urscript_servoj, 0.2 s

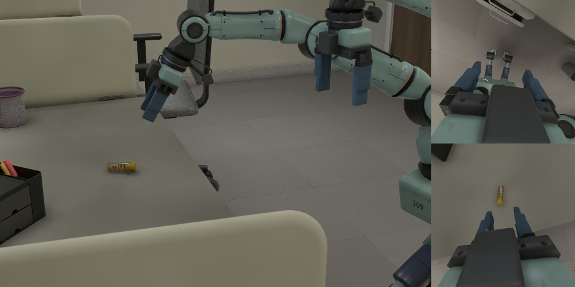R joints 12 36 -8 35 -14 63 0, 537 -467 147, 43 -22 -88, -37 -93 5, 46. L joints -42 33 0 40 -24 109 32, 363 -2 286, 0 0 -100, 0 -100 0, 94. Torso joints 162. Camera 1219 973 685, -48 -80 -36, -86 52 -1
servoj([0.2086, 0.6208, -0.1337, 0.6149, -0.2404, 1.1079, 0.0009]) # right
rq_move(129) # right
servoj([-0.7327, 0.5804, -0.0085, 0.7043, -0.4125, 1.9094, 0.5610]) # left
rq_move(0) # left
set_torso([0.162])

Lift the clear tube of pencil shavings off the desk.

servoj([0.2054, 0.7337, -0.1837, 0.6272, -0.2658, 0.8334, 0.1683]) # right
